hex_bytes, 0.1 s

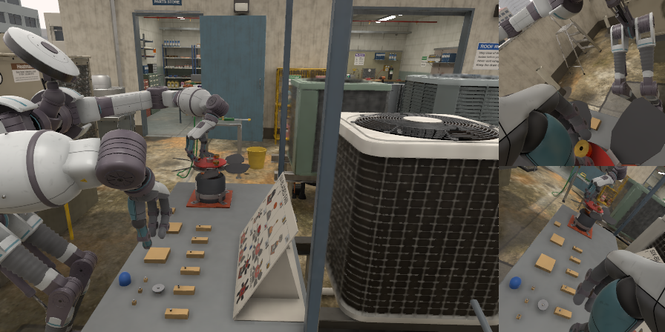R -222 393 666, 0 100 0, 20 0 98, 28, tips 21 34 153, 34 82 155, 9 82 154. L -233 420 1421, 0 100 1, 62 0 79, 23, tips 21 -35 152, 34 -79 155, 9 -79 154. Base. Camera 637, 1 31 95, 100 -2 0

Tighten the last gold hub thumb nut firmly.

800800800800800800C458008008008008008008008008008058047FF7F780559DC5F7FA7F2800800800800800800800800800800
